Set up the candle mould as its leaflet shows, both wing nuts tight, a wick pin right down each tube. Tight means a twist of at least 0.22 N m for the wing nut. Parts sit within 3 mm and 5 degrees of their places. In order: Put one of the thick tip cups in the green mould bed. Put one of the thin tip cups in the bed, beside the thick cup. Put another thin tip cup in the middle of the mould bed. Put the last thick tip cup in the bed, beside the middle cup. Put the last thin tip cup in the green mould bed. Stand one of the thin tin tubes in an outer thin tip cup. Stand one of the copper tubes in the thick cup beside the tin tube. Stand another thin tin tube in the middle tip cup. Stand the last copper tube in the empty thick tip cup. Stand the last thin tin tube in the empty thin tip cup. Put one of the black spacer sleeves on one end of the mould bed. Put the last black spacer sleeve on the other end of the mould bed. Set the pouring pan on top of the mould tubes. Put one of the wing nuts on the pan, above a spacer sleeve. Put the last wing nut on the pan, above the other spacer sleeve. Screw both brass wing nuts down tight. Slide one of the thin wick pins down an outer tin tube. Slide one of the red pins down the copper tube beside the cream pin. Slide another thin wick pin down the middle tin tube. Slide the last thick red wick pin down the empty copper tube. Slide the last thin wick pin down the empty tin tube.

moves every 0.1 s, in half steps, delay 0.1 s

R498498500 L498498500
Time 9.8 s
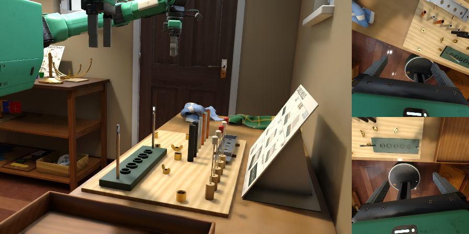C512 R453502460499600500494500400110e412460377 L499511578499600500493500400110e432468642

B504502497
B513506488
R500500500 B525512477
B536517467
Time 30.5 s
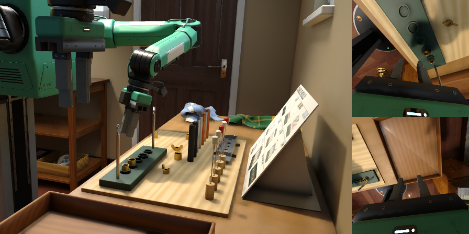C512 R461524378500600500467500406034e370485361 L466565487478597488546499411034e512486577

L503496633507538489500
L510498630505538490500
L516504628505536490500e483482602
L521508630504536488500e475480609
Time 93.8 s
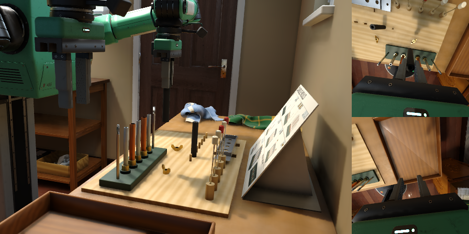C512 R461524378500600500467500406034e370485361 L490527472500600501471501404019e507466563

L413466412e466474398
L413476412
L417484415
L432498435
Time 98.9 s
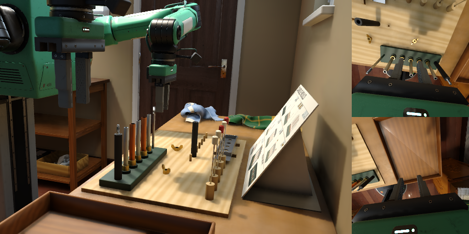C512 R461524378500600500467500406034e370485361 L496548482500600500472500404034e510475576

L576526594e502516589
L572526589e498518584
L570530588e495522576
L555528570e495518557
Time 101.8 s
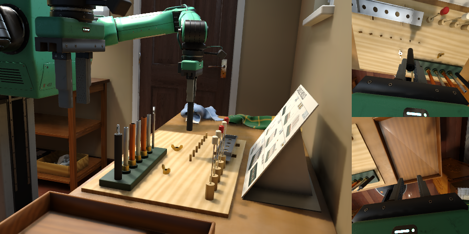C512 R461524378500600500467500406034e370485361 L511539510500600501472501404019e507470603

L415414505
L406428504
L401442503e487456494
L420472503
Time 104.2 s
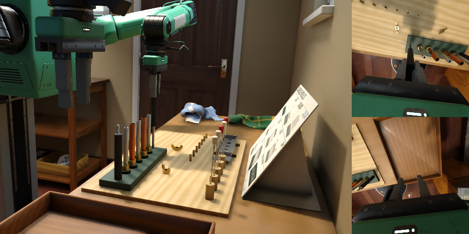C512 R461524378500600500467500406034e370485361 L484547511499600501472500404019e508470599

L499574503
L499556503
L498536501
L497524503
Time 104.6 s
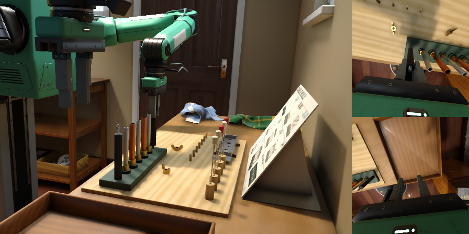C512 R461524378500600500467500406034e370485361 L484560511499600500472500404019e510478597

L499510503
L499502503
hold
hold
L499502503500500500511
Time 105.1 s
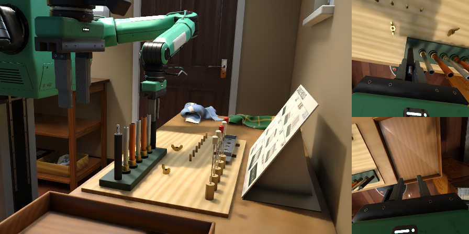C512 R461524378500600500467500406034e370485361 L484562511499600500472500404019e510479597

hold
hold
hold
L499482503
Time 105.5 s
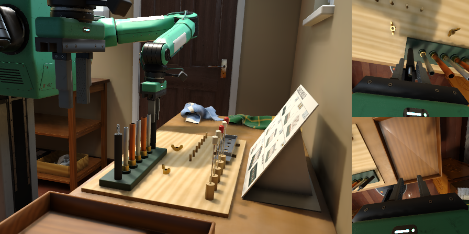C512 R461524378500600500467500406034e370485361 L484562511499600500472500404030e510479596

L499456503
L501432502500498500500
L506416506500492500500e487452517
L532432512500478500536
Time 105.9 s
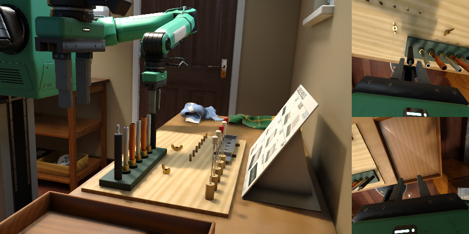C512 R461524378500600500467500406034e370485361 L485549511500600500474500403030e508472599

L565476521500456500500
L589514530500440500500
L599534533500434500500
L599542533500434500500e498522524
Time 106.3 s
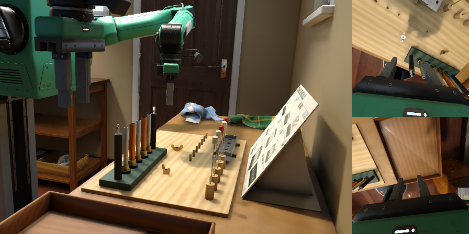C512 R461524378500600500467500406034e370485361 L502549516499600500514500401066e507473607

L596548531500432500500
L594550530499434498500
L596552531499434498500
L594554530499438498500
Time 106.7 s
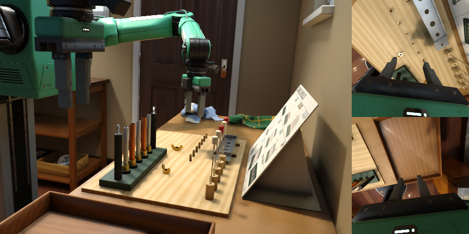C512 R461524378500600500467500406034e370485361 L523560522499600500559501420066e507479611

L591556529499438498500
L591558529501438497500e507530489
L589558528502440499500e509528478
L575552524500448500500
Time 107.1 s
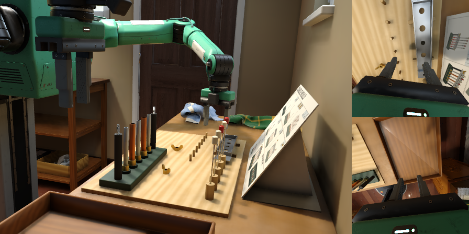C512 R461524378500600500467500406034e370485361 L543573528499600501589502455066e508486609

L553544517499462498500
L531528510499478498500
L512510504499492498500
hold
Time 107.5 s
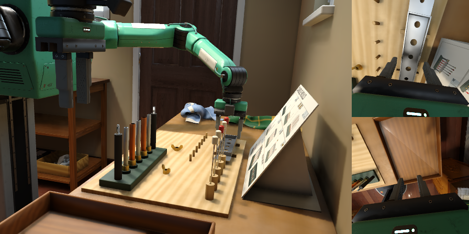C512 R461524378500600500467500406034e370485361 L551580531499600501596501473066e509490607

hold
hold
L499520503
L497540503
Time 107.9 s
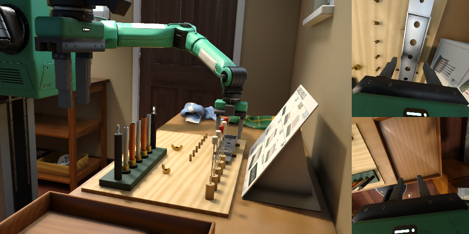C512 R461524378500600500467500406034e370485361 L551581531499600500596501472066e509491606

L496542501
L498530501499500498500
L499518503
L499508503
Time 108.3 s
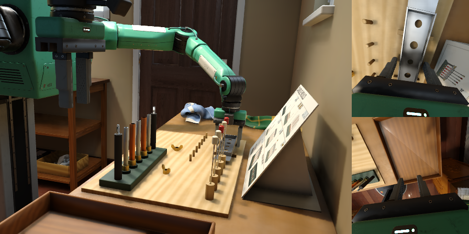C512 R461524378500600500467500406034e370485361 L551588531500600501596500472066e509495605

L499502503
hold
L498500501500500500460
L498500501500500500460
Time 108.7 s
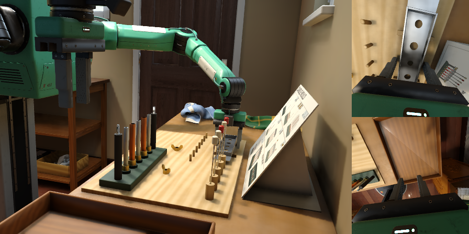C512 R461524378500600500467500406034e370485361 L551589531500600501596500472065e509495605

L499498503500500500460
L499498503500500500490
L499498503500500500490
L499498503500500500490
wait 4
L492468501
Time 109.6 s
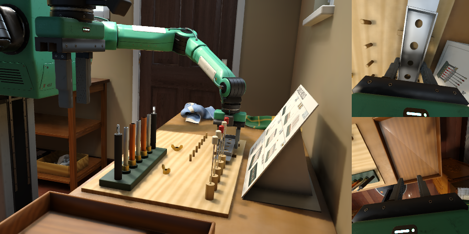C512 R461524378500600500467500406034e370485361 L551589531500600501596500472052e509495605

L482436502
L460410501
L435400502e486442537
L415404499e484442533
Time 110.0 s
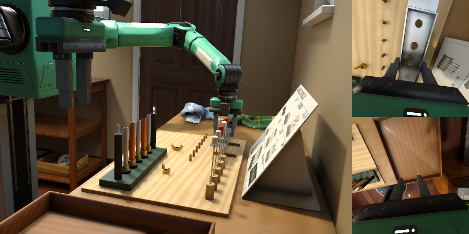C512 R461524378500600500467500406034e370485361 L543573531500600500596500472052e507485611

L402416493e485452529
L395428486e488462519
L393436479e492462503
L393446468e498464488
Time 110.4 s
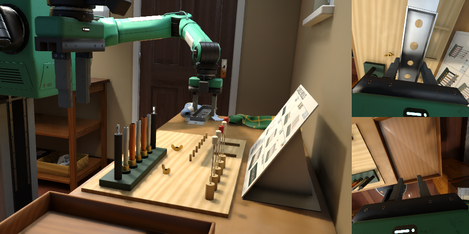C512 R461524378500600500467500406034e370485361 L522557528500600501596500472052e504476616

L397452461e503468473
L400458451e509470459
L405464443e513472440
L409470430e515474423
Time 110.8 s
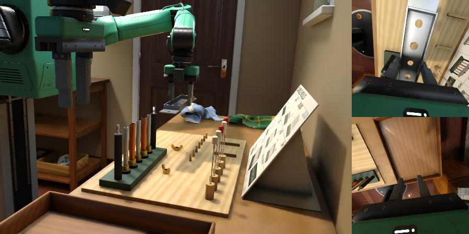C512 R461524378500600500467500406034e370485361 L501548517500600501596500472052e506469607

L417474423e513476412
L422478411e512480398
L428484405e508486387
L435494396e504498375
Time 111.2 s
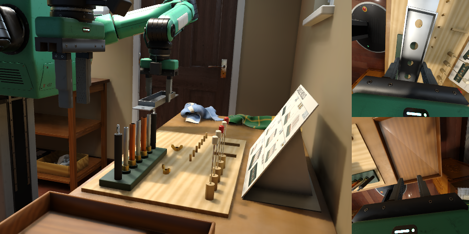C512 R461524378500600500467500406034e370485361 L484544499500600501596501473052e508464585

L443504393e498504375
L458516413e494510400
L476524445
L489518474
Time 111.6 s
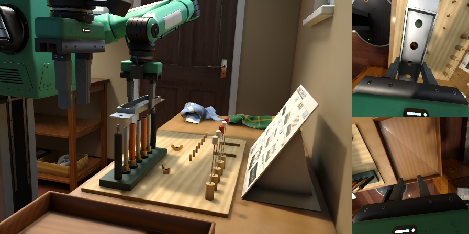C512 R461524378500600500467500406034e370485361 L475547480500600501596501472052e507466564

hold
hold
hold
L500502500
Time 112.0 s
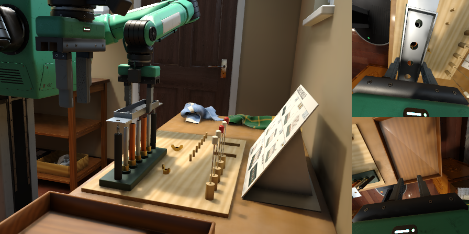C512 R461524378500600500467500406034e370485361 L475548479500600501596501472052e507466562

L500508500
L501510502
L499508503497500499500
L499506503
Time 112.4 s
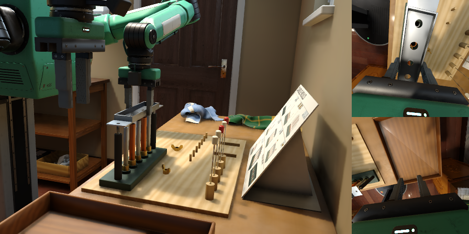C512 R461524378500600500467500406034e370485361 L475550479500600500596500472052e507467562

L499506503
L499504503
hold
hold
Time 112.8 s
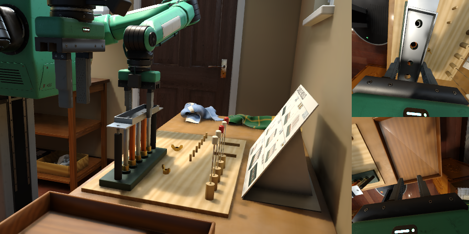C512 R461524378500600500467500406034e370485361 L475552479500600500596500472052e507468562

hold
L499506503
L499514503
L499514503
L499512503
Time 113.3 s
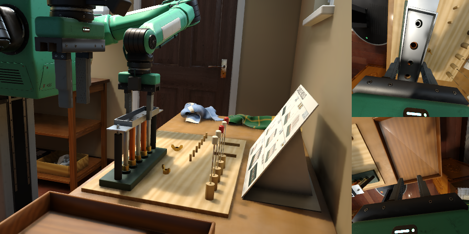C512 R461524378500600500467500406034e370485361 L475554479500600500596500472052e508470562

L499510503
L499510503
hold
L498500501500500500500
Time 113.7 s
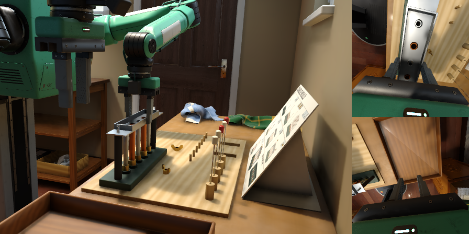C512 R461524378500600500467500406034e370485361 L475556479500600500596500472052e508471561

hold
hold
L499502503500500500510
hold
hold
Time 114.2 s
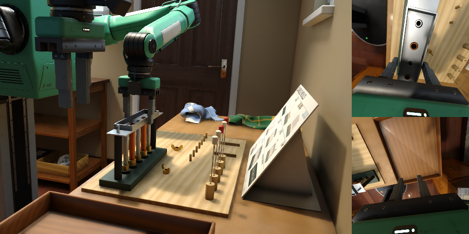C512 R461524378500600500467500406034e370485361 L475556479500600500596500472062e508471561

hold
L497492503
L497466503
L500438506500502500500
L510430522498516501500
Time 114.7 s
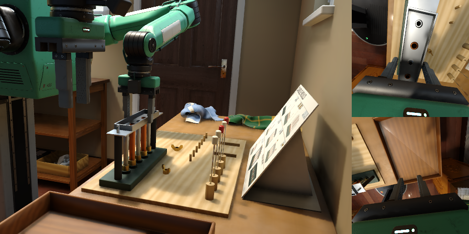C512 R461524378500600500467500406034e370485361 L475552479500600500596500472062e507468562

L524438543498534501470
L541460568496554501500
L554490587496570501500e511516607
L560514596497578503500e508532612
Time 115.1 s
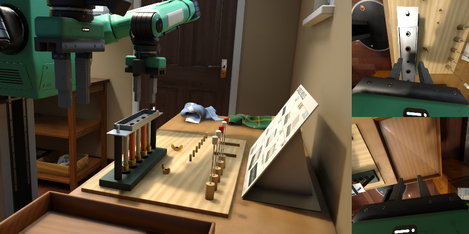C512 R461524378500600500467500406034e370485361 L482541489499600498584500445032e509467581

L557528594497578503500e502542607
L556544591498576505500e498552596
L552556586499570504500e494550585
L547572579499566503500e493554568
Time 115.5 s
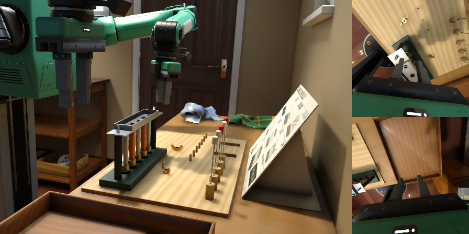C512 R461524378500600500467500406034e370485361 L495549508494600497541500409032e508476603

L543584572499560503500e492556556
L536598559501548502500e495556534
L527608546501536502500e498558518
L516596526500522500500e501552504
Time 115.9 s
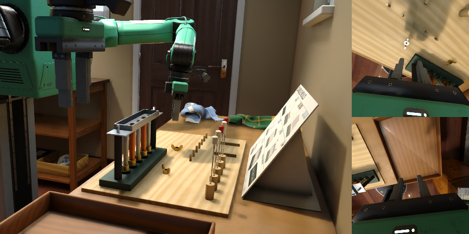C512 R461524378500600500467500406034e370486361 L503568522491600500502500400032e507488612

L507574514500510500500e505538496
L500540506
hold
L499498503499500498500
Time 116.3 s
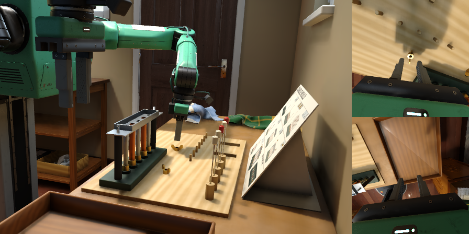C512 R461524378500600500467500406034e370485361 L505582524490600500494500400032e507494612

hold
hold
L501520502
L499540503
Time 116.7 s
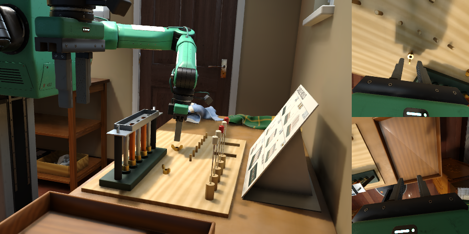C512 R461524378500600500467500406034e370485361 L505582524491600500494500400032e507494612

L498542501
L498530501500500500500
L499520503
L499510503
